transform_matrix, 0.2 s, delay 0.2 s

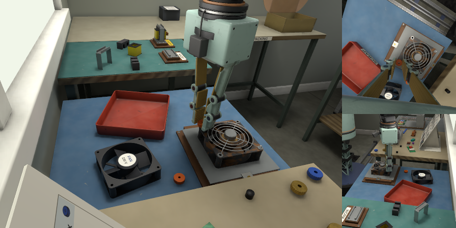R 681 646 91, 0 0 -100, -93 -36 0, 24. Camera 266 866 413, 78 -25 -57, -27 -96 6
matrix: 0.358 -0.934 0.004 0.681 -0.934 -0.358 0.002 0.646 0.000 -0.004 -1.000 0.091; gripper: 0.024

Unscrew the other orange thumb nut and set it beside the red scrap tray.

matrix: 0.858 -0.513 0.007 0.680 -0.513 -0.858 -0.002 0.647 0.007 -0.002 -1.000 0.093; gripper: 0.020
